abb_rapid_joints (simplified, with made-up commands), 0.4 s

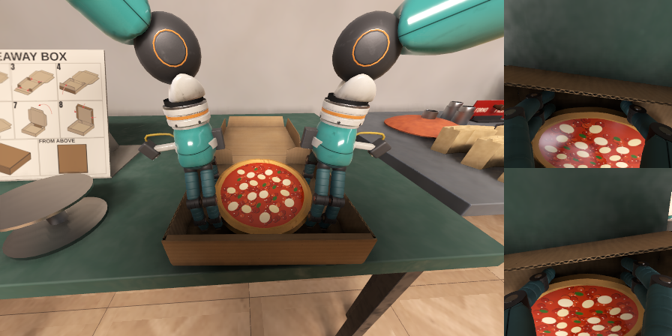R joints 90 51 -92 101 87 -62 -106, 452 -117 21, 1 10 -100, -100 10 0, 96, tips 0 -57 146, 12 56 147, -12 56 147. L joints 116 36 -127 97 -67 36 71, 450 70 20, 0 -11 -99, 100 8 -1, 96, tips 0 57 146, 12 -56 146, -12 -56 147. Torso joints 471. Base. Head -1 32. Camera 197 -1 244, 85 -1 -52, -1 -100 0
T_ROB_R: MoveAbsJ [89.9,51.2,-92.4,100.9,87.2,-62.2,-105.7], v10, fine, tool0;
T_ROB_R: g_MoveTo 96.2;
T_ROB_R: Set_thumb [0.0,-57.2,145.7];
T_ROB_R: Set_index [11.5,55.8,146.9];
T_ROB_R: Set_middle [-11.5,56.4,146.7];
T_ROB_L: MoveAbsJ [115.7,36.0,-126.6,97.3,-67.4,35.8,71.2], v10, fine, tool0;
T_ROB_L: g_MoveTo 95.7;
T_ROB_L: Set_thumb [0.0,56.7,145.5];
T_ROB_L: Set_index [11.5,-56.0,146.4];
T_ROB_L: Set_middle [-11.5,-56.2,146.7];
Set_torso [470.8];
Set_base [0.0,0.0,0.0];
Set_head [-0.5,31.6];

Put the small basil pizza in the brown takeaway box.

T_ROB_R: MoveAbsJ [89.9,51.9,-92.3,101.3,87.1,-62.1,-106.2], v10, fine, tool0;
T_ROB_R: g_MoveTo 126.1;
T_ROB_R: Set_thumb [0.0,-77.9,144.0];
T_ROB_R: Set_index [11.5,79.5,145.0];
T_ROB_R: Set_middle [-11.5,74.5,146.1];
T_ROB_L: MoveAbsJ [115.8,36.4,-127.0,97.9,-68.1,35.2,71.3], v10, fine, tool0;
T_ROB_L: g_MoveTo 126.1;
T_ROB_L: Set_thumb [0.0,78.8,143.6];
T_ROB_L: Set_index [11.5,-80.6,144.8];
T_ROB_L: Set_middle [-11.5,-75.1,146.0];
Set_base [-0.1,0.1,0.0];
